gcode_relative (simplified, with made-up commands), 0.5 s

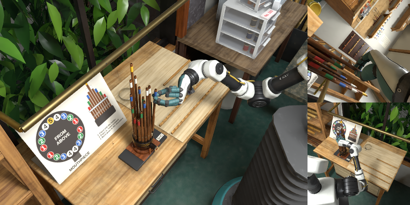R 594 -147 352, 98 18 6, -18 98 0, 4, tips 14 37 124, 23 56 125, 6 56 125, -10 43 56, -22 42 51. Base. Camera 631 542 1136, -3 -65 -76, -100 4 0

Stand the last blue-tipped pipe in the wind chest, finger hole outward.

G91 G1 X0.2 Y0.0 Z-5.9 A-0.5 B-0.5 C-0.6 S0.0
